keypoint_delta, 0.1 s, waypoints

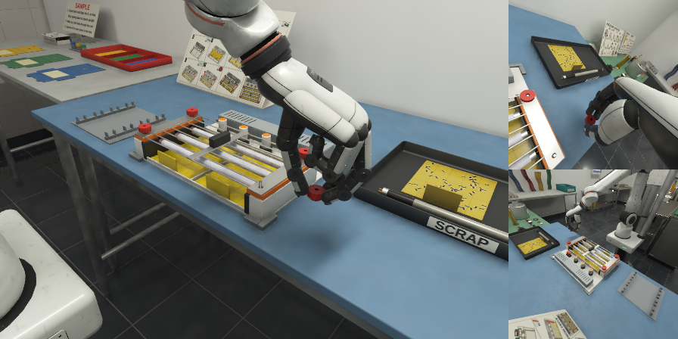R 97 282 435, -1 100 -1, 98 1 -18, 18, tips 21 46 176, 33 86 178, 9 85 177, -14 60 80, -31 59 73. Base. Camera 380, 1 50 86, 100 -1 0

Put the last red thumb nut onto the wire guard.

R496488502516501494487501507t502516496i498490497m500493497r500502499l501500500 B500500500
